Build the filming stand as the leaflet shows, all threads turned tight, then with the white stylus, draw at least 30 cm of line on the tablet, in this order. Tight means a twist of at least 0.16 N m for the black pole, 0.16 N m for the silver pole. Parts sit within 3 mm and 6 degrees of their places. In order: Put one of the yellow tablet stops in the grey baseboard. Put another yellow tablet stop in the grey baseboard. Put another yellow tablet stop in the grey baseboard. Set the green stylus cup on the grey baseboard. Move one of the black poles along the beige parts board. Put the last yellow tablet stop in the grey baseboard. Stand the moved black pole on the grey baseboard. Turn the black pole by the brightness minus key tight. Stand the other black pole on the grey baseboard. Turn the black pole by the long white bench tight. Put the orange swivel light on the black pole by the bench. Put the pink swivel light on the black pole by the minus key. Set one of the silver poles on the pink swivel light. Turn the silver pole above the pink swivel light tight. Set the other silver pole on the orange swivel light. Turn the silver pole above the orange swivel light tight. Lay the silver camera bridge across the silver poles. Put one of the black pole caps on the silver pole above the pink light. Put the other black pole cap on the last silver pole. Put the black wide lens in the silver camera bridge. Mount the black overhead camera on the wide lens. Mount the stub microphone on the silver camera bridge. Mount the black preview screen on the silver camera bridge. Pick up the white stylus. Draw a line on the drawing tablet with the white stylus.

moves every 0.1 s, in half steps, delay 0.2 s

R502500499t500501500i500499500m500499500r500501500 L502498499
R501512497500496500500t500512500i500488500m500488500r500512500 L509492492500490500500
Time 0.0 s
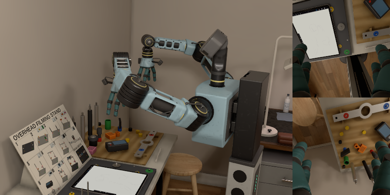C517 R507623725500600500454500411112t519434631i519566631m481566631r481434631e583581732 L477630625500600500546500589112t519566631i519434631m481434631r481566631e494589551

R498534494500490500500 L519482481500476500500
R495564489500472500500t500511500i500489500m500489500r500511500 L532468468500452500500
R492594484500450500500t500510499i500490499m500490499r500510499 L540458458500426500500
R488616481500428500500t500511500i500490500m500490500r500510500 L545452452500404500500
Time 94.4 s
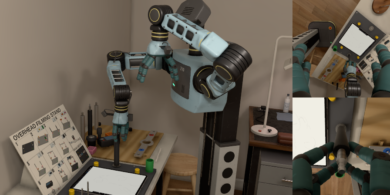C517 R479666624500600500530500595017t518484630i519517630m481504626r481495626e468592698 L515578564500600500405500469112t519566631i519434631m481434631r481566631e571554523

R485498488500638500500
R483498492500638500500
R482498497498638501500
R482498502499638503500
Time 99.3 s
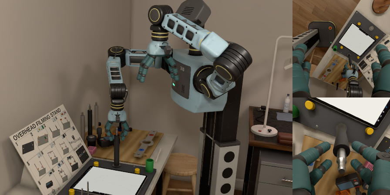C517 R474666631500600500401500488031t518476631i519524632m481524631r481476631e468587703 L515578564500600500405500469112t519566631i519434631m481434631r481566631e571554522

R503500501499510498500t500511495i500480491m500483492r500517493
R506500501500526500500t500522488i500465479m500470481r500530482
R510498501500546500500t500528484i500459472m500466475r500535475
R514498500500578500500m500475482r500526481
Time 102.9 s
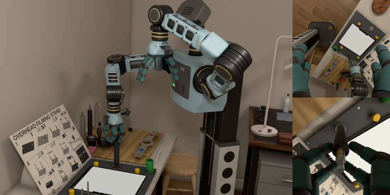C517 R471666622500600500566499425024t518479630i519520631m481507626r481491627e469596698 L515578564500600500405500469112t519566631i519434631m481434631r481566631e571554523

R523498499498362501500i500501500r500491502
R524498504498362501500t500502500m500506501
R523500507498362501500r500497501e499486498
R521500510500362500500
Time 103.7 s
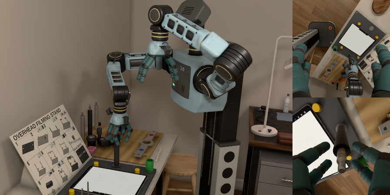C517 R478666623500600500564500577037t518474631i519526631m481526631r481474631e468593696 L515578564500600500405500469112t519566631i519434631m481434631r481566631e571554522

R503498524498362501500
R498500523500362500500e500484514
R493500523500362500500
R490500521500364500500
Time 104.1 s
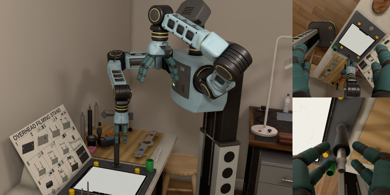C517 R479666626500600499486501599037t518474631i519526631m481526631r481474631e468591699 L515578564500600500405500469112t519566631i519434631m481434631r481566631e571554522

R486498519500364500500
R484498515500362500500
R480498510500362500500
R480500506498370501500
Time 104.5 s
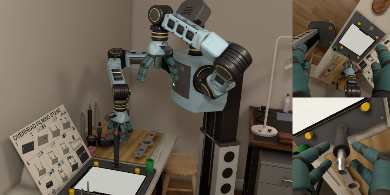C517 R477666630500600500417500556037t518474631i519526631m481526631r481474631e468589702 L515578564500600500405500469112t519566631i519434631m481434631r481566631e571554522

R488500503498408501500
hold
hold
hold
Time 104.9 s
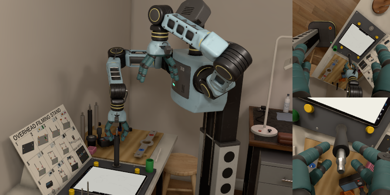C517 R474666630500600500400500491037t518474631i519526631m481526631r481474631e468588704 L515578564500600500405500469112t519566631i519434631m481434631r481566631e571554522

R501498502500500500500
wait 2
Rt500506500i500494500m500495501r500506500
R501500502501500502500t500512500i500488500m500489501r500512500
R501500502501504502500t500512500i500488500m500489500r500512500
R501498502501510502500t500503499i500494498m500494498r500506498e498494494
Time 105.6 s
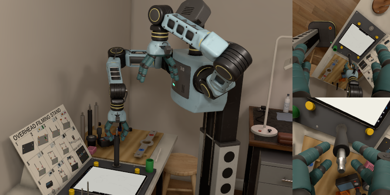C517 R474666630500600500401500488035t518475631i519526631m481526631r481475631e469588704 L515578564500600500405500469112t519566631i519434631m481434631r481566631e571554522

R504498502500526500500t500511495i500481492m500483492r500517492
R508500502500546500500t500522488i500466480m500470482r500530482
R514500500500580500500t500529484i500460473m500465476r500535476
R519498497500610500500i500461474m500474482r500525482
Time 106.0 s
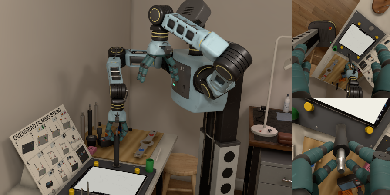C517 R474666631500600500400500494020t518481631i519518631m481514629r481487629e468588703 L515578564500600500405500469112t519566631i519434631m481434631r481566631e571554522

R519498493500628500500t500529484i500460473m500473481r500526481
R520498490498636501500t501528485e499506491
R516498485498638501500e499504487
R513498482498640501500e499508484
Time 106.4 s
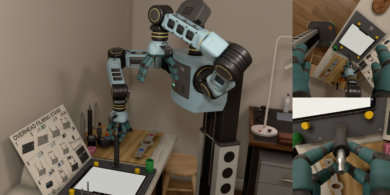C517 R477666630500600501413500549017t518483630i519517630m481505626r481496626e468589702 L515578564500600500405500469112t519566631i519434631m481434631r481566631e571554522

R509498480500640500500e499508479
R503498479500640500500
R499498479498638501500
R494498480498638501500
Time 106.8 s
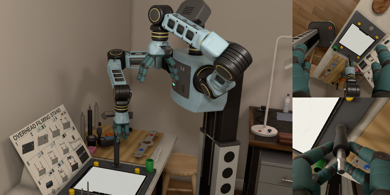C517 R479667627500600501479499598017t519483630i519517630m481505626r481496626e468590699 L515578564500600500405500469112t519566631i519434631m481434631r481566631e571554522

R491498482498638501500
R488498484498638501500
R484498489501638502500
R481498493501638502500
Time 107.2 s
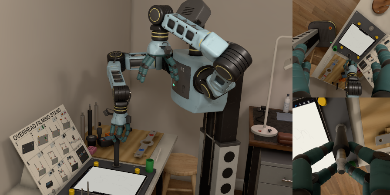C517 R478667623500600500558500581017t519483630i519517630m481505626r481496626e468593696 L515578564500600500405500469112t519566631i519434631m481434631r481566631e571554523

R479498497501640502500e501506497
R479498501498640501500e500504504
R480498506498638501500
R480498510498638501500
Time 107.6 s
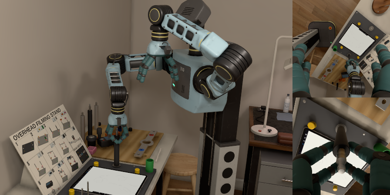C517 R475667621500600501599500511017t519483630i519517630m481505626r481496626e468595695 L515578564500600500405500469112t519566631i519434631m481434631r481566631e571554523

R484498515501638502500
R486498516501630502500
R491498513500592500500
R498498508500548500500
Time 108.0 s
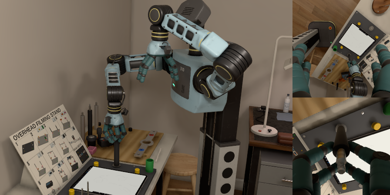C517 R471667622500600500581500441017t519483630i519517630m481505626r481496626e469596697 L515578564500600500405500469112t519566631i519434631m481434631r481566631e571554523

hold
hold
hold
hold
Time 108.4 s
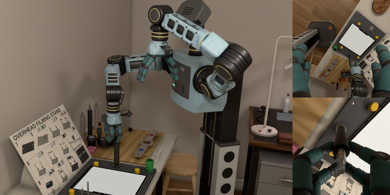C517 R470667624500600500542500409017t519483630i519517630m481505626r481496626e469597699 L515578564500600500405500469112t519566631i519434631m481434631r481566631e571554523

hold
R503496501
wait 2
R504496500500494500500t500515494i501477490m500485492r500514492
R504496500500484500500t500501500i500501500m500499500r500499500
R505496497500468500500t500498500i500502500m500502500r500498500
R508498495500450500500t500496500i500504500m500504500r500496500
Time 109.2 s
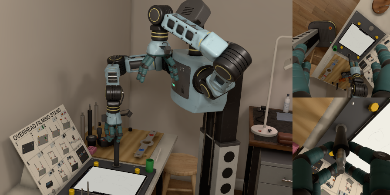C517 R470667624500600500544500410018t519483630i519517630m481506626r481495626e469597699 L515578564500600500405500469112t519566631i519434631m481434631r481566631e571554523

R511498491500420500500t500492500i500507500m500511502r500489502
R515500490500392500500t500491500i500508500m500514503r500485503e498488482
R518500491500372500500t499494501i500505501m500514504r500485504
R522500493500366500500t499499500i500502500m500511503r500489503
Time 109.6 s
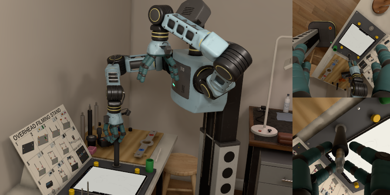C517 R471666622500600500572500431030t519476631i519523631m481512627r481488627e469597698 L515578564500600500405500469112t519566631i519434631m481434631r481566631e571554523

R523498499500364500500r500493502
R524498504500362500500m500504501
R523500509500362500500t500501500
R519500511500362500500i500501500
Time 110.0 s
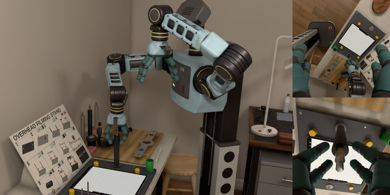C517 R475666621500600500600500504037t518473631i519526631m481524631r481475631e468595696 L515578564500600500405500469112t519566631i519434631m481434631r481566631e571554523

R517500515500364500500m500501500e499484506
R515498519500362500500r500499500
R511498521500362500500
R508498523500362500500
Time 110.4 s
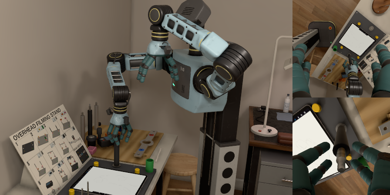C517 R478666622500600500571500570036t518474631i519526631m481526631r481474631e468593696 L515578564500600500405500469112t519566631i519434631m481434631r481566631e571554523

R503500524500364500500
R499500524500364500500
R493500523500362500500
R490498521500362500500
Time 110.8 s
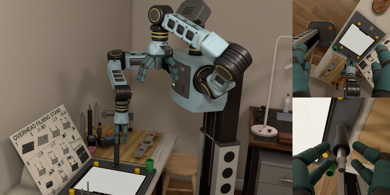C517 R479666626500600500486500599037t518474631i519527631m481526631r481474631e468591699 L515578564500600500405500469112t519566631i519434631m481434631r481566631e571554522

R487498518500362500500
R484498512500362500500e500484507
R480500510500362500500
R481500507502370499500
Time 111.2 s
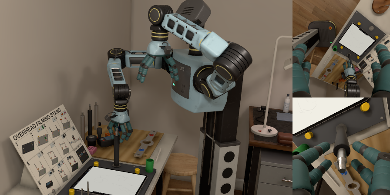C517 R477666630500600500417500556037t518474631i519527631m481526631r481474631e468589702 L515578564500600500405500469112t519566631i519434631m481434631r481566631e571554522

R486498504500408500500
hold
hold
hold
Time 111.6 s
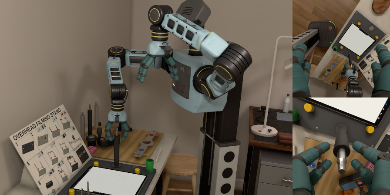C517 R474666631500600500400500491037t518474631i519527631m481526631r481474631e468587703 L515578564500600500405500469112t519566631i519434631m481434631r481566631e571554522

R503500501500500500500
Rt500505500i500494500m500494500r500505500
R501500502t500511500i500488500m500488500r500511500
Rt500511500m500488500r500511500
R501500502500504500500t500502499i500496499m500496499r500504499
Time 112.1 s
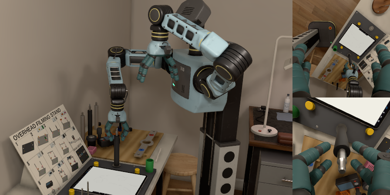C517 R474666630500600500401500488032t518476631i519524631m481524631r481475631e468587703 L515578564500600500405500469112t519566631i519434631m481434631r481566631e571554523

R504500502500510500500t500510496i500482493m500484493r500516494
R506500501500526500500t500521490i500467482m500471483r500529484
R508498502500546500500t500528485i500459473m500464475r500536475
R514498500500580500500t500526486i500461474m500474481r500526481
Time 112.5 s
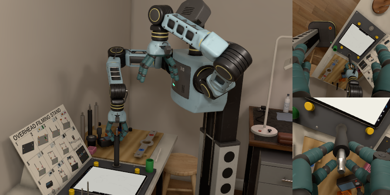C517 R474667630500600500400500492020t518482630i519518631m481511628r481488628e468588703 L515578564500600500405500469112t519566631i519434631m481434631r481566631e571554522

R519498497500610500500t500528485i500459473m500474481r500527481
R520498494500628500500e499504491
R520498490500636500500
R517498486500638500500
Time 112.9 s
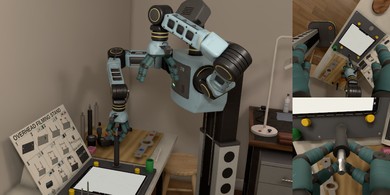C517 R476667630500600500409500541018t518483630i519517630m481504625r481495626e468589703 L515578564500600500405500469112t519566631i519434631m481434631r481566631e571554523

R515498483501638502500
R510498482498638501500
R507498481498638501500
R502498480498638501500
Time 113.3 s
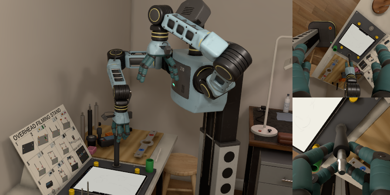C517 R479667627500600501468499595018t518484630i519517630m481504625r481495626e468590700 L515578564500600500405500469112t519566631i519434631m481434631r481566631e571554523

R497498481500638500500e500508481
R494498483500638500500
R490498485500638500500
R487498487501638502500
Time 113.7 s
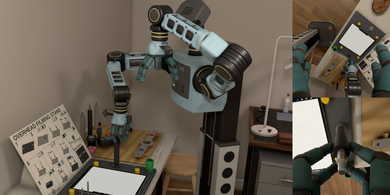C517 R478667624500600500549499587018t518484630i519517630m481504625r481495626e468592697 L515578564500600500405500469112t519566631i519434631m481434631r481566631e571554523

R485498491499638503500
R482498495499638503500
R481498500498638501500
R482498505500638500500e500504504
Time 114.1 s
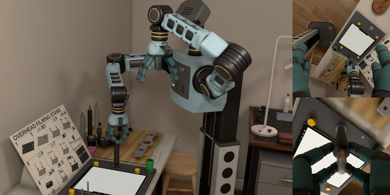C517 R475667621500600501597500523018t518483630i519517630m481504625r481495626e468594695 L515578564500600500405500469112t519566631i519434631m481434631r481566631e571554523

R483498506500632500500
R489498505501592502500
R495498503501548502500
hold
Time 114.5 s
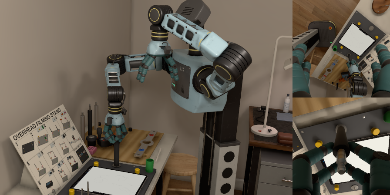C517 R472667622501600500584500445018t518483630i519517630m481504625r481495626e468595696 L515578564500600500405500469112t519566631i519434631m481434631r481566631e571554523

hold
hold
R499498503498524501500
R496498505498546501500
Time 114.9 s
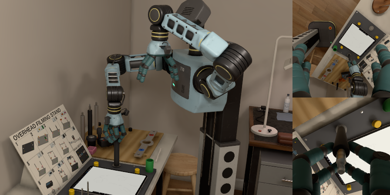C517 R471667622500600501576500435018t518483630i519517630m481504625r481495626e468596697 L515578564500600500405500469112t519566631i519434631m481434631r481566631e571554523

R496498505500544500500
hold
hold
hold
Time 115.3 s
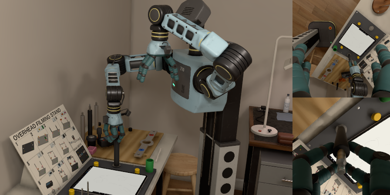C517 R471667623500600500561500421018t518483630i519517630m481504625r481495626e469596698 L515578564500600500405500469112t519566631i519434631m481434631r481566631e571554523

hold
R502498499498494501500t501515494i500477489m500486492r500515492
R503498498498484501500t500499500i500499500m500499500r500499500
R504498495500470500500t500498500i500502500m500502500r500498500
R506498494500452500500t500496500i500504500m500504500r500496500
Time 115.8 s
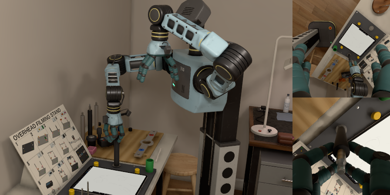C517 R471667623500600500561500420018t518483630i519517630m481505626r481494626e469596698 L515578564500600500405500469112t519566631i519434631m481434631r481566631e571554523

R510498494500426500500t500493500i500508500m500512502r500489502
R516498495500404500500t500491500m500515503r500486503
R518498495500390500500t500496501m500515504r500486503
R521500499500384500500m500511503r500490503
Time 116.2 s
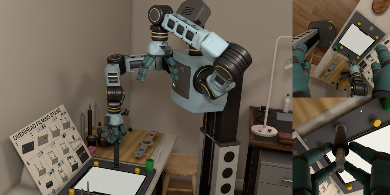C517 R471667622500600500579500439027t518478630i519521631m481509626r481490627e468596697 L515578564500600500405500469112t519566631i519434631m481434631r481566631e571554523

R520500502500382500500t501501501m500507502r500494502
R519500504500388500500r500496501e499488498
R514500503500422500500e499490498
R508498502500460500500e499490498
